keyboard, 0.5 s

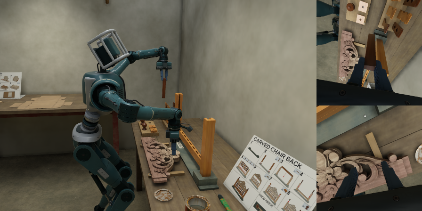R 95 579 1182, 1 100 0, -1 0 -100, 50. L 51 280 1759, 6 97 -25, 97 1 24, 21. Base. Camera 1419, 1 27 96, 100 -2 0

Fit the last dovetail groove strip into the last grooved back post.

L> d40 r57 s57 q35 x21
